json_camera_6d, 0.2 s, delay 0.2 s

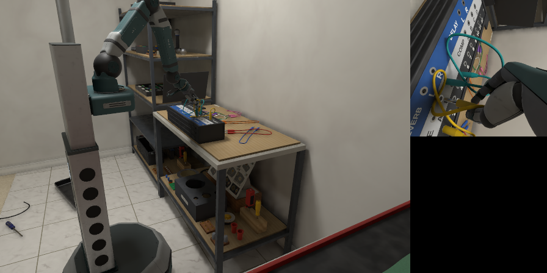R -38 -181 1548, 63 76 18, 9 -31 95, 2, tips 14 34 124, 17 58 126, 6 45 63. Base. Camera 1339, 0 -94 -35
{"arm": {"position": [-0.038, -0.181, 1.548], "rotation": [-0.773, 0.578, 0.261, 0.091, -0.306, 0.948], "gripper": 0.002, "thumb": [0.014, 0.034, 0.124], "index": [0.017, 0.058, 0.126], "middle": [0.006, 0.045, 0.063]}, "base": [0.000, 0.000, 0.000]}

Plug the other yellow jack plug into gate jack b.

{"arm": {"position": [-0.040, -0.178, 1.551], "rotation": [-0.714, 0.661, 0.232, 0.035, -0.297, 0.954], "gripper": 0.000, "thumb": [0.016, 0.047, 0.120], "index": [0.018, 0.047, 0.122], "middle": [0.006, 0.045, 0.064]}, "base": [0.000, 0.000, 0.000]}
